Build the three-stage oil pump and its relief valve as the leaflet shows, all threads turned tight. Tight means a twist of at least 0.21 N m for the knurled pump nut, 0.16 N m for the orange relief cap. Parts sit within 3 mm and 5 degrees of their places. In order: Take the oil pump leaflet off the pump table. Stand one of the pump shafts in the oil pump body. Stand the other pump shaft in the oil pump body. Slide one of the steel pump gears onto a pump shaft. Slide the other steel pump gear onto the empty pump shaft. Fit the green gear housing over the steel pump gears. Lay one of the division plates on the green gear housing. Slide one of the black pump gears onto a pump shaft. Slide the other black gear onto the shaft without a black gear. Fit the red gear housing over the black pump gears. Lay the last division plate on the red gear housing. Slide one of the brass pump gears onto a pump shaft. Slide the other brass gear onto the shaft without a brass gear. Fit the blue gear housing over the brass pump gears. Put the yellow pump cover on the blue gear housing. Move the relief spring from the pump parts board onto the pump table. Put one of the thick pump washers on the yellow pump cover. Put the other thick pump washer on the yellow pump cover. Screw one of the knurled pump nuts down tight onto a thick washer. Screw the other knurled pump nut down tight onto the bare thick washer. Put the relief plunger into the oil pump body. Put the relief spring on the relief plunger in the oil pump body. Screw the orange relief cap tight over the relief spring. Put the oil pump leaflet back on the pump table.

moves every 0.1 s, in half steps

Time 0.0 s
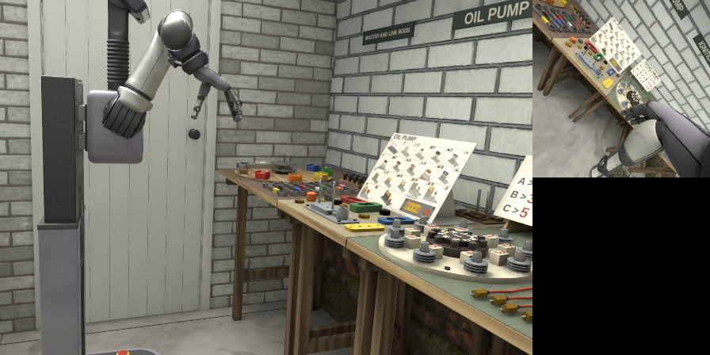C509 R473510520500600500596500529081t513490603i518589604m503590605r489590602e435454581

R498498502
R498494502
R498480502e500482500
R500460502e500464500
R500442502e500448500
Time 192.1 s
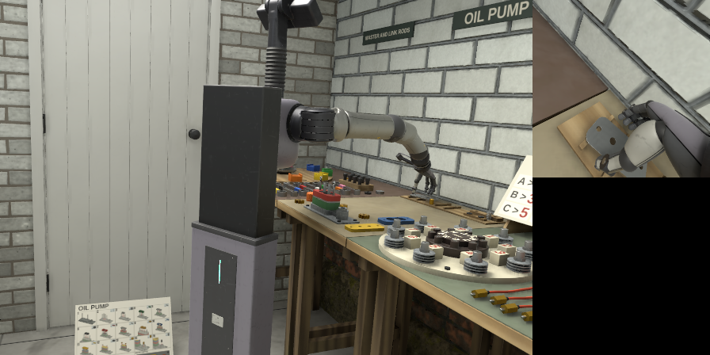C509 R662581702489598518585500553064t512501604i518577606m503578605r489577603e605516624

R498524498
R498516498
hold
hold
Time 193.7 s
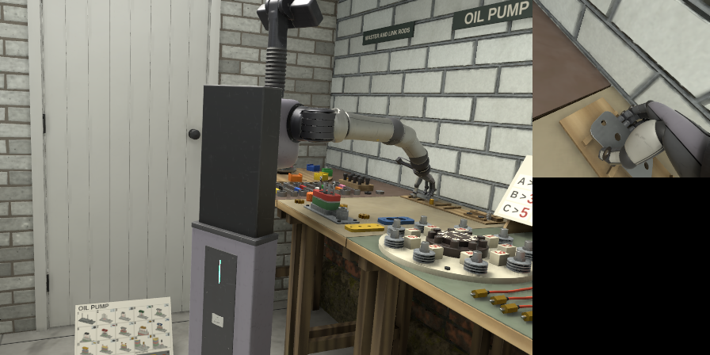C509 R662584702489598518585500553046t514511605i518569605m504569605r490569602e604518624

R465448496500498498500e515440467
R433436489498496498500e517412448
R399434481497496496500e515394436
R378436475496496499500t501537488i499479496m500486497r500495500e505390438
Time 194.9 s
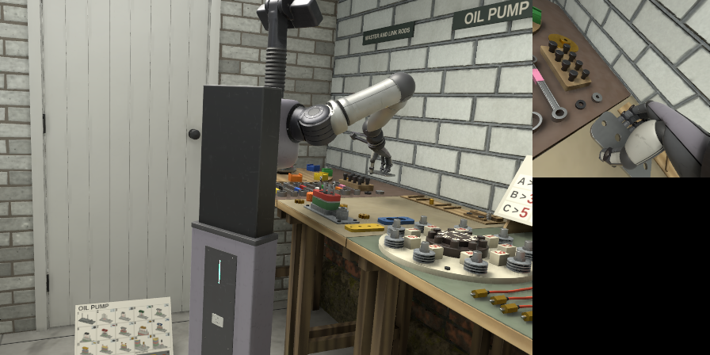C509 R611560691491599513581500559046t512510605i517569605m503569605r489569602e603483605

R361450474495494497500
R364454475495494497500
R376460477
R393470478495496497500
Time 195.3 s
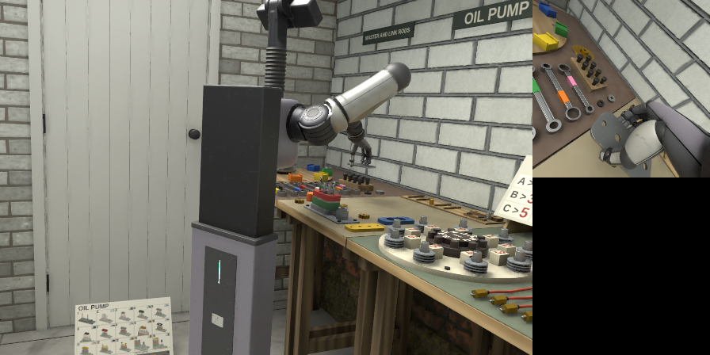C509 R593554688492599511579499561046t512510605i517569605m503569605r489569602e599476604

R420480484
R443490490
R466496494
R483498497500498500500
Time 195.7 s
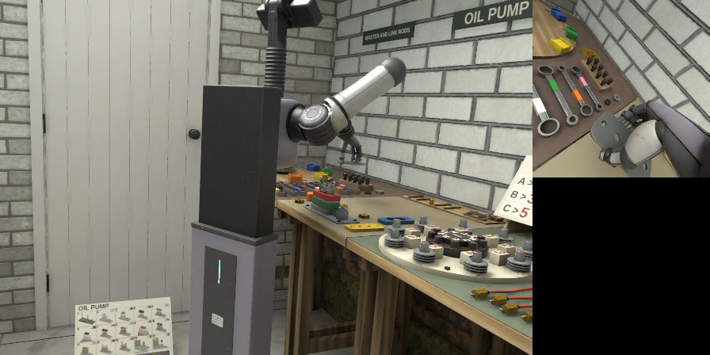C509 R583552686493599510579499562046t512510605i517569605m503569605r489569602e596473606

hold
hold
R498498500
hold
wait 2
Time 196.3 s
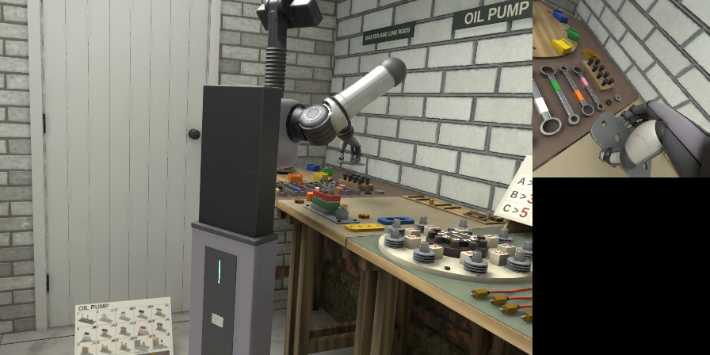C509 R583552685493599510578499562046t512510605i517569605m503569605r489569602e596473606

B496500498
B486499490
B472499479
B458498469
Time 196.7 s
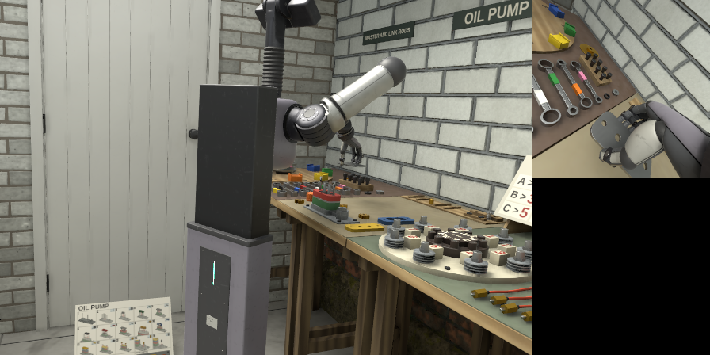C509 R582553677493599510581500559046t512510605i517569605m503569605r489569602e593473599

B448498461
B441498456
B438499454
B440499455
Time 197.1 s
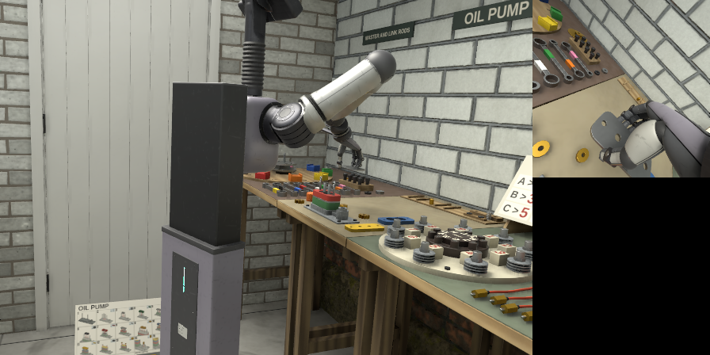C509 R575552645495599511588499548046t512510605i517569605m503569605r489569602e577473568

B446498459
B456498466
B468499475
B483500486
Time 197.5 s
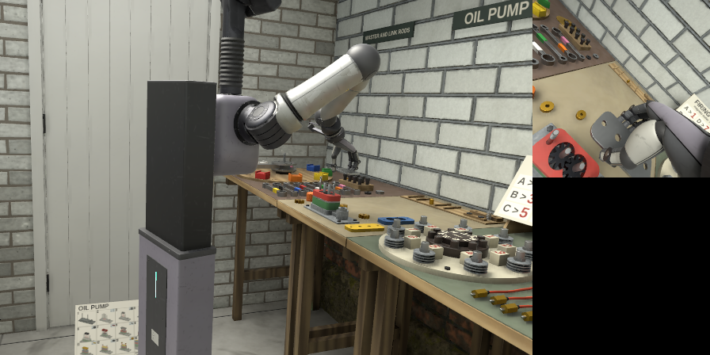C509 R568551623496599512592499540046t512510605i517569605m503569605r489569602e562473545

hold
hold
hold
hold
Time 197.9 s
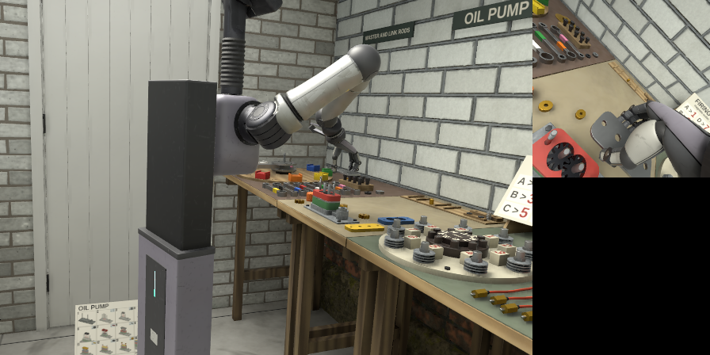C509 R569552624495599512592499540046t512510605i517569605m503569605r489569602e561473544

hold
hold
hold
hold
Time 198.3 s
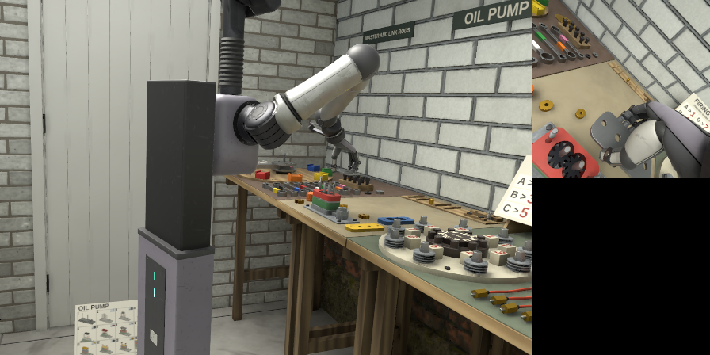C509 R568552624496599512592499540046t512510605i517569605m503569605r489569602e561473544

hold
hold
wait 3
R489490504
R477484510
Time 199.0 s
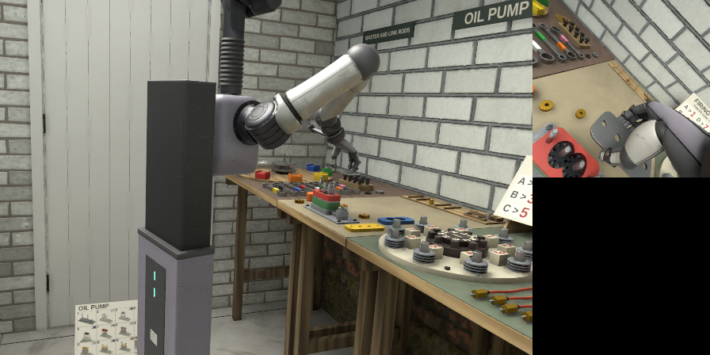C509 R568552624496599512592499540046t512510605i517569605m503569605r489569602e561473544

R455490520
R434504528
R428520531
R434530530
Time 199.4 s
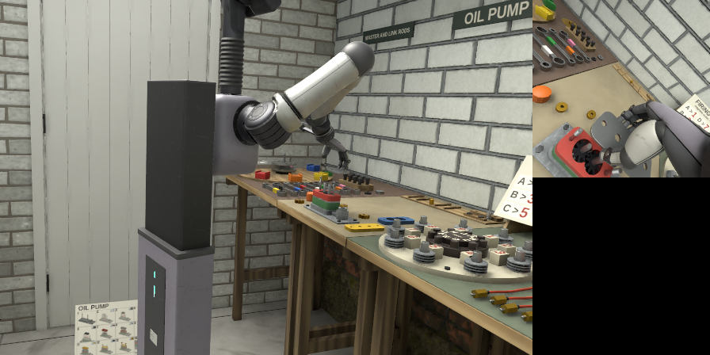C509 R559552628496599512592499540046t512510605i517569605m503569605r489569602e559470550

R455530520
R473526511
R489518504
hold
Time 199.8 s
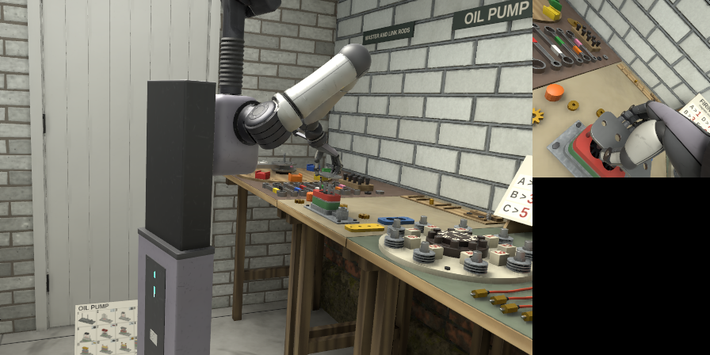C509 R555557630496599512592499540046t512510605i517569605m503569605r489569602e558471556

hold
hold
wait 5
R498504500500498502500
R500512500501498504500
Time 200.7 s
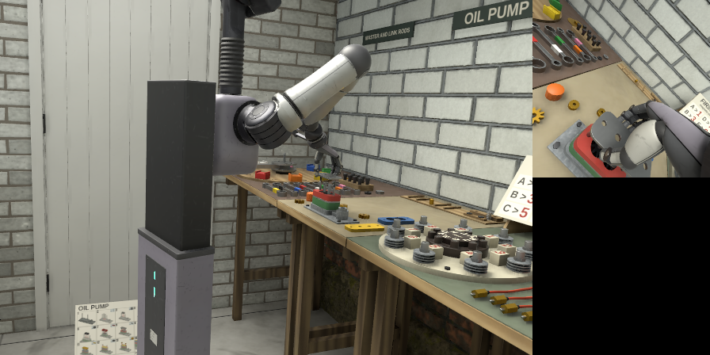C509 R555557630495599512592499540046t512510605i517569605m503569605r489569602e558471557

R500520498
R500524500
R498526500
R498530500
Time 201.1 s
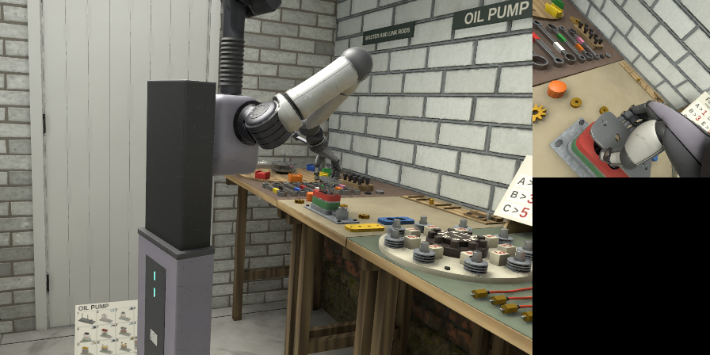C509 R555561630494599512591501541046t512510605i517569605m503569605r489569602e560473558

R498536500e513526518
R498544500
R498544500
R498536500
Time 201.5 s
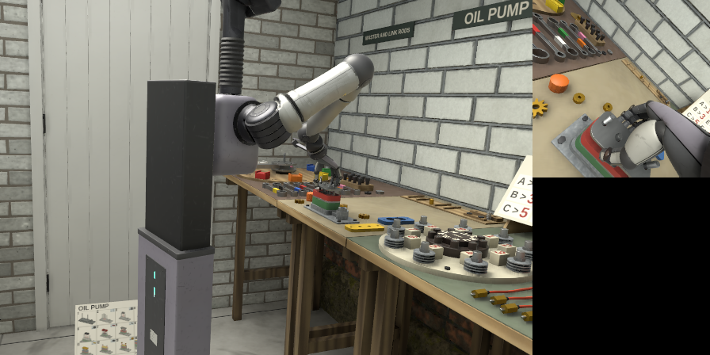C509 R555567630494599512591501541046t512510605i517569605m503569605r489569602e562477561

R498522500
hold
hold
R498500498
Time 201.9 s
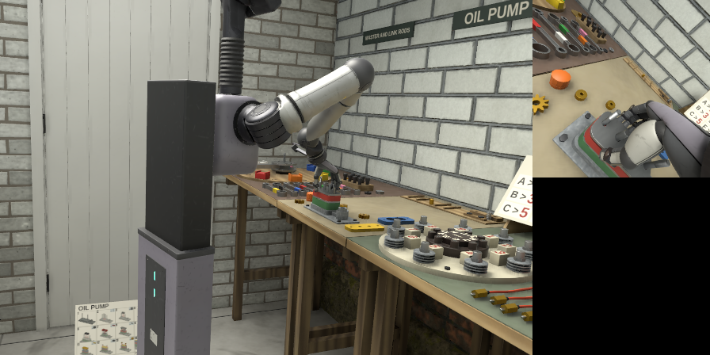C509 R555570630494599512591501541046t512510605i517569605m503569605r489569602e562479562

hold
Rt500534490i501482497
hold
hold
hold
R498500500
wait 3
R498500498t500518497i500491499m500493499r500498500
Rt501500500i500499500m500499500r500499500
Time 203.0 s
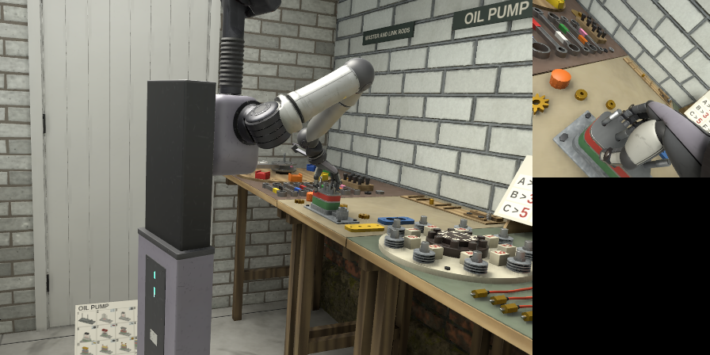C509 R555570630494599512591501541046t512510605i519569605m503569605r489569603e562479562

Rt500499500i500502500m500502500r500502500
Rt500498500i500503500m500503500r500503500
Rt499497500i500504500m500504500r500504500
Rt500491499i500507500m500507500r500507500
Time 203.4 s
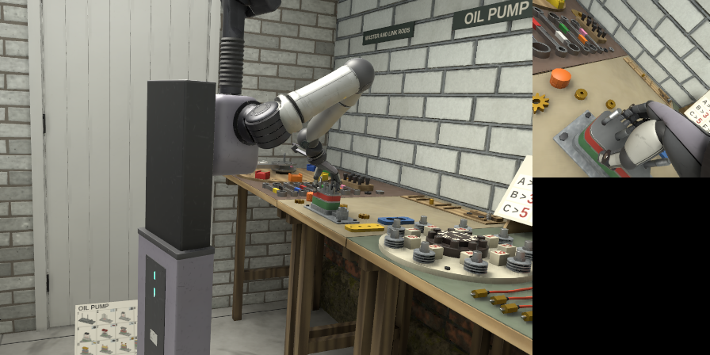C509 R555571629494599512591501541052t513507605i519572605m503572606r489571603e562479562

Rt500495500i499505500m500505500r500504500
Rt500498500i499500500m500501500r500501500
R498490500t500502500
R500474500m500498500
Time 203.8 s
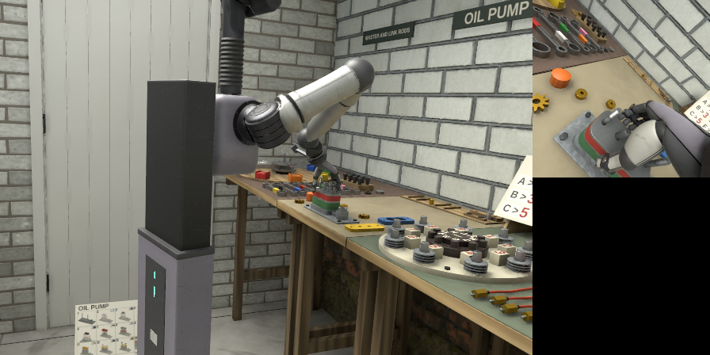C509 R555570629494599512591501541061t512502604i518575605m503576606r489575603e562479562

R508450497500496500500
R519428491500492498500
R537422479498484498500
R558430470495472497500
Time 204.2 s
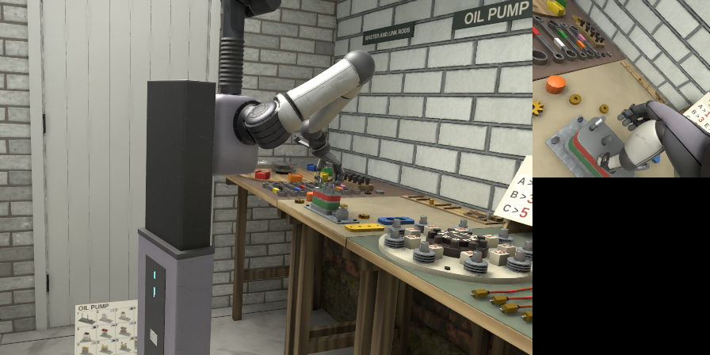C509 R558562628494599511590501544059t512504604i518575605m503575606r489575603e561474555

R572450461495462495500
R584470457495456493500
R589490454495454493500
R589508454494452491500
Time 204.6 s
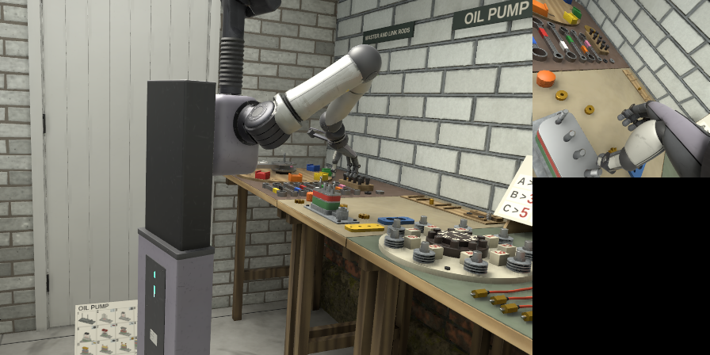C509 R570556622494600507579500561059t512504604i518575605m503575606r489575603e561474539

R585526455494452491500e513536435
R578546458494452491500e516540454
R567564464492452491500e520540476
R554580472492452491500
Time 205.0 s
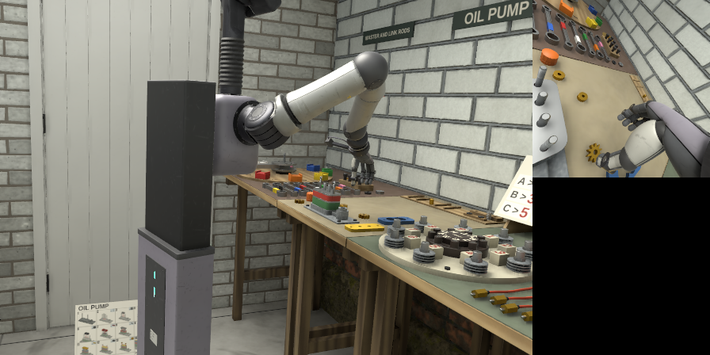C509 R583562615497600503561499579059t512504604i518575605m503575606r489575603e564479531

R539588481495458493500
R524590488497470494500
R513580494497482496500
R505562495
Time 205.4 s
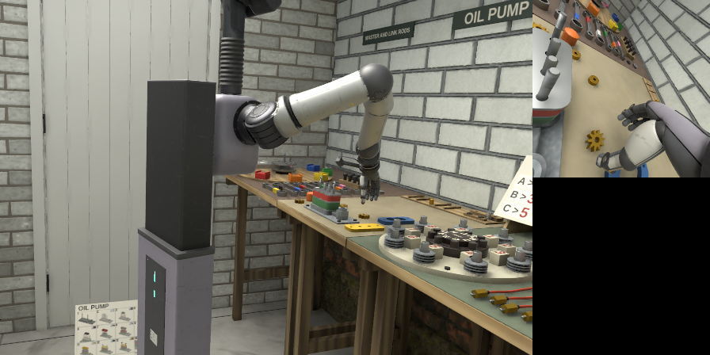C509 R588575613500600500545500589059t512504604i518575605m503575606r489575603e568486533

R502540498
hold
R498508500
hold
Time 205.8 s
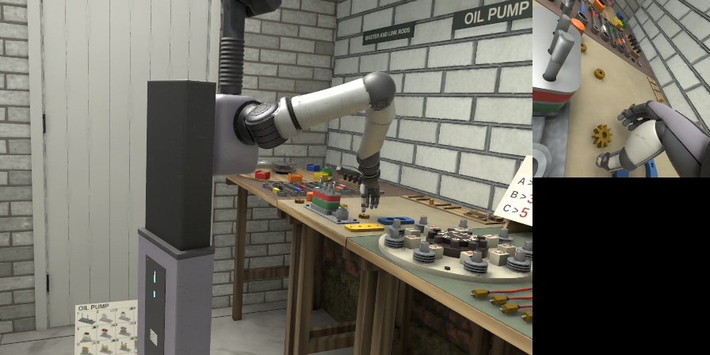C509 R588580612500600500543500590059t512504604i518575605m503575606r489575603e569490533

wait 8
R498498502
hold
hold
R496504503t500505500i500496500m500496500r500497499
R496510503t500506500m500495500r500496499
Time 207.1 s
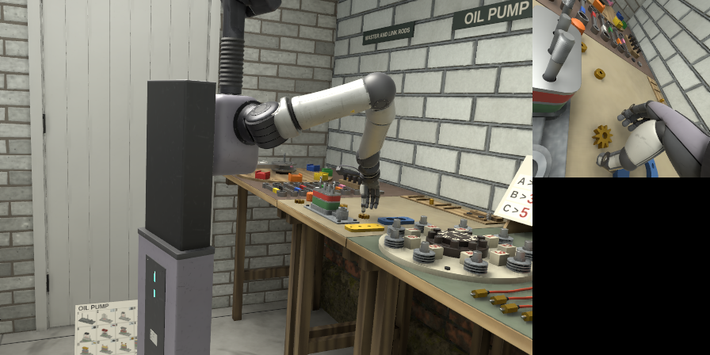C509 R588581612500600500543500590054t513506604i518573605m503573606r489573602e570490533

R497516505i500495500m500495500r500495500
R499518504t500505500i500498500m500499499
R498520502t501515498i499492499m500496499
R498518500t500504500i500498500m500498500
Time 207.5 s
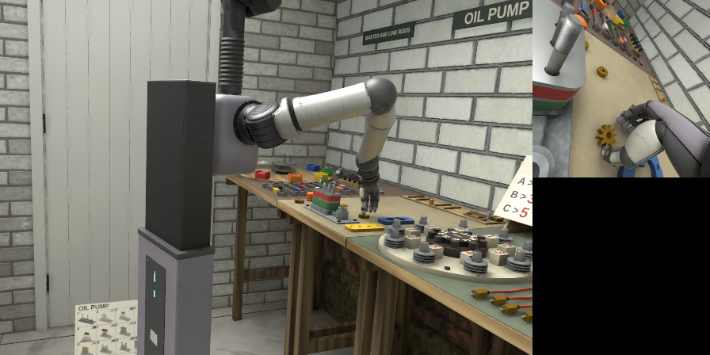C509 R588583613500600500544500590038t513517604i518566605m503568605r489570602e571493534

R498518500t500497500i500501500m500499500
R498516500i500503500
Rm500501500
hold
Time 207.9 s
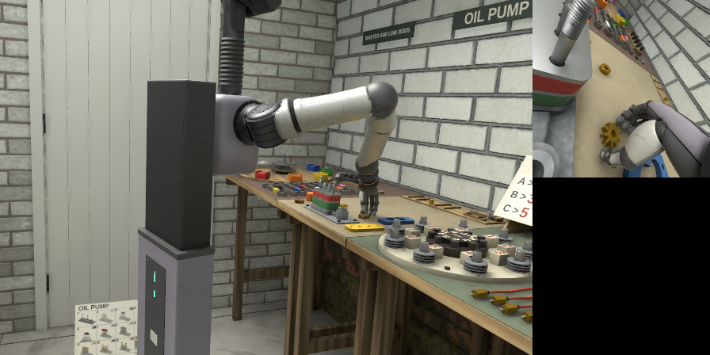C509 R588586613500600500543500590045t513511604i518569605m503568605r489569602e571495534

hold
hold
Rt500504500i500496500m500496500r500496500
Rt500512500i500488500m500488500r500488500
Ri500488500m500488500r500488500
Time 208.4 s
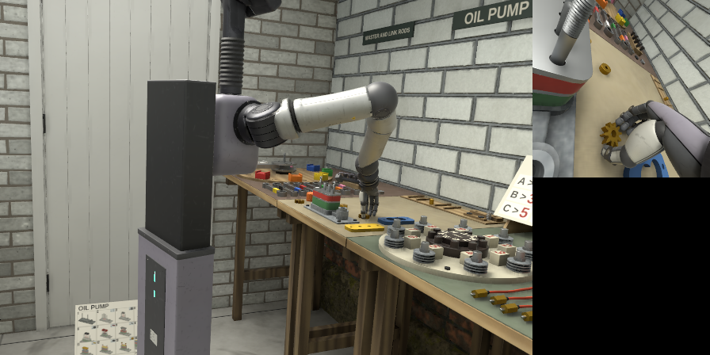C509 R588586613500600500544500590037t513515604i518564605m503564605r489565603e571495534

Rt500502500i500499500m500501500r500495500
Rt500506499i500499499m500501499r500497500
Rt501510498i500496499m500500499
R498496502
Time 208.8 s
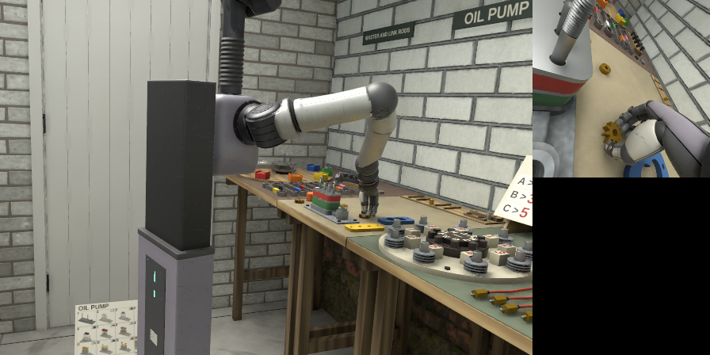C509 R588586613500600500544500590026t513522604i518560605m503560604r489557602e571495534

R498484502t501509498i500493499m500497500r500498500
R496466503t501509498i500491499m500496500
R492434503r500498500
R485406507t501511497i499491498m500496499r500498500
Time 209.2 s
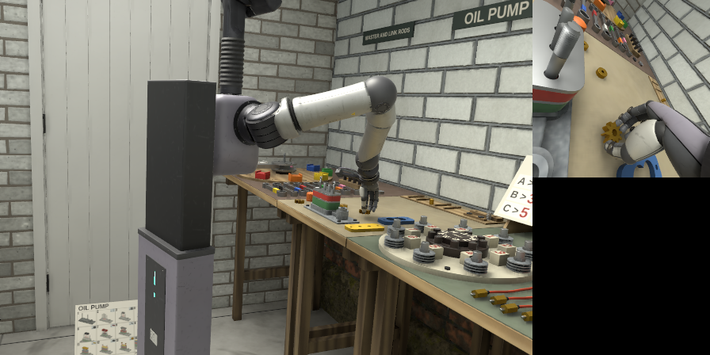C509 R588580613500600500543500590024t513522604i518559606m503559605r489555602e570492534

R464390516500506500500t501512497i499491498m500496499r500498500
R440390527500512500500t501513497
R414404540500520500500t501514497i500490498m500496499
R397420549500522500500t501515496i500489497
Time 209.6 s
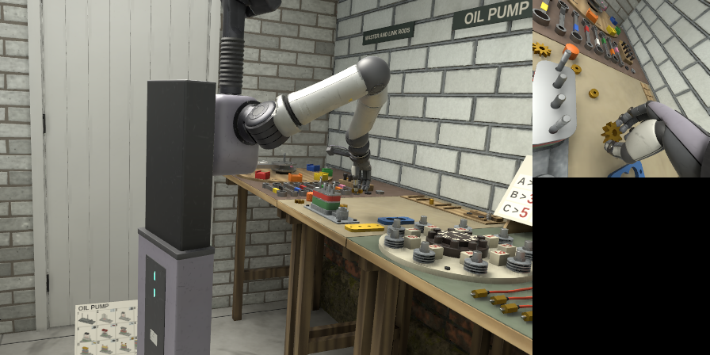C509 R579564617500600500549500587024t513523604i518559605m503558605r489554602e565481533

R386438555500524500500m500495499
R382452557500522500500
R391472552500520500500
R406490543500516500500
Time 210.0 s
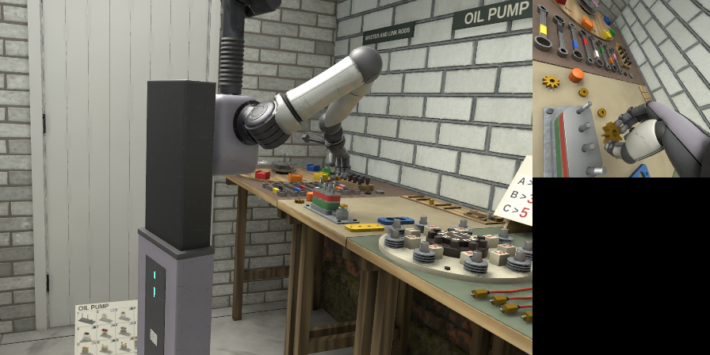C509 R562557625500600500559500581023t512523604i518558605m503558605r489554602e562474542

R436508529500512500500
R462518517
R483516509
hold
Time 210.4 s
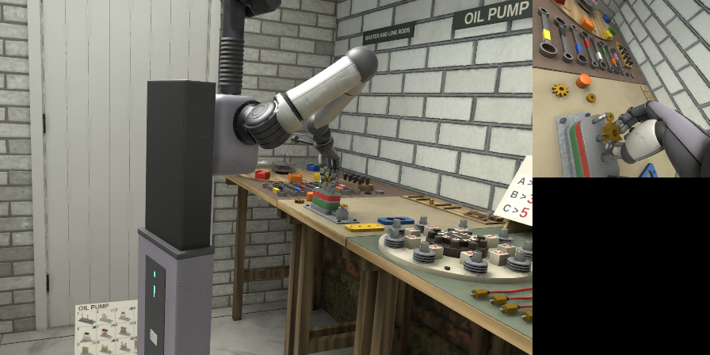C509 R556560628500600500562500578023t512523604i518558605m503558605r489554602e561474550

hold
hold
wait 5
R498506500502502498500
R498514498501504496500
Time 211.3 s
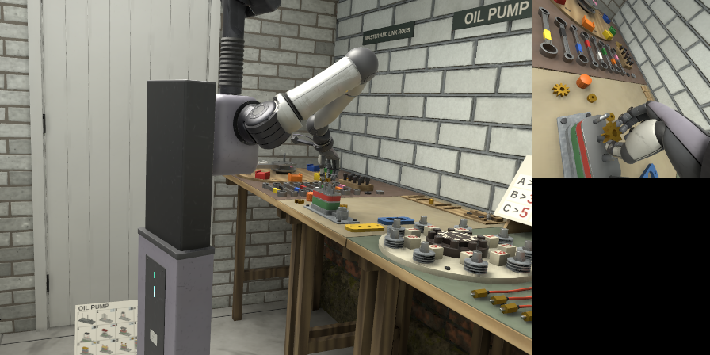C509 R556560628500600500562500578023t512523604i518558605m503558605r489554602e561474550

R498526498
R498532498
R496534501
R496532501
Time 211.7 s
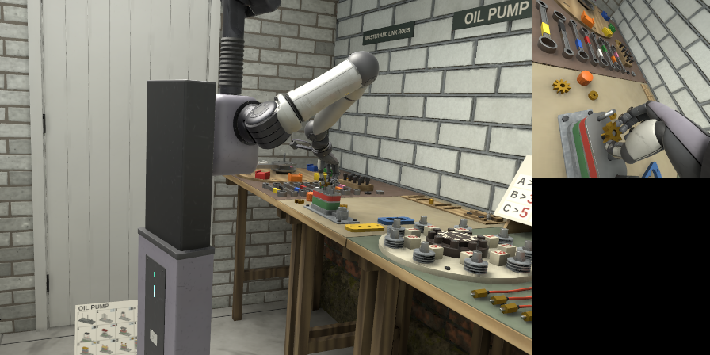C509 R556564628502600501564498577023t512523604i518558605m503558605r489554602e563476553

R498524500
hold
hold
hold
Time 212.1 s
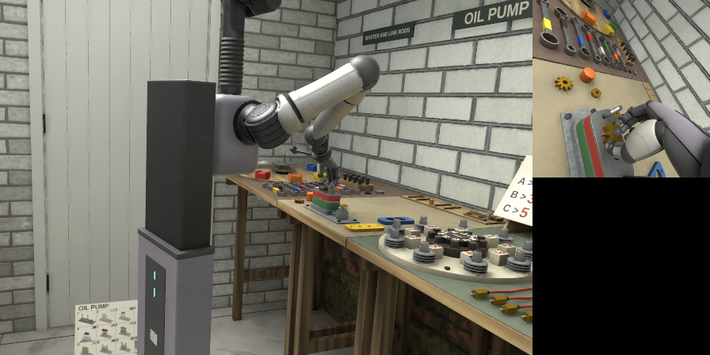C509 R556568628502600501564498577023t512523604i518558605m503558605r489554602e564478554

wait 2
Rt502511497i500492498m500496498
Rt501504499i500497499m500499499
Rt500499500i500501500m500501500r500501500
Rt500498500i500502500m500502500r500503500
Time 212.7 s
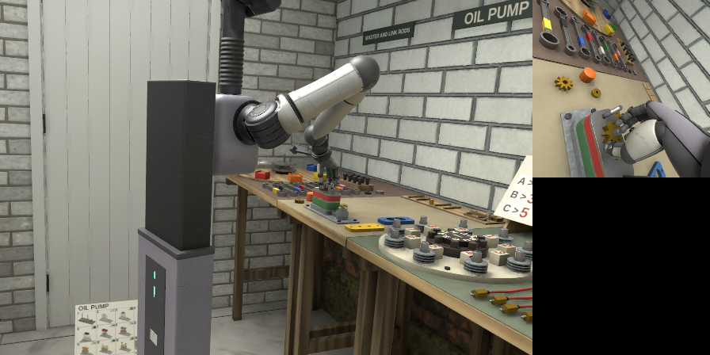C509 R556568628502600501564498577026t513521604i518560605m503559605r489554602e564478554

Rt500497500i500503500m500503500r500504500
Rt500496500i500504500m500505500r500505500
Rt500489500i500510500m500508500r500513500
Rt500491500i500507500m500507500
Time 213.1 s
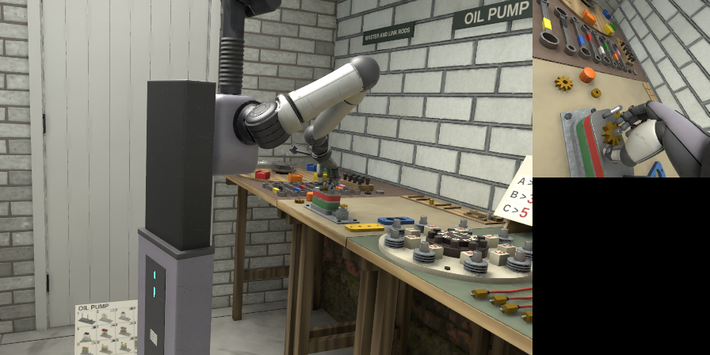C509 R556568628502600501564498577040t512514604i518567605m503566605r489564603e564478554

Ri500504500
hold
R498496500
R498484500
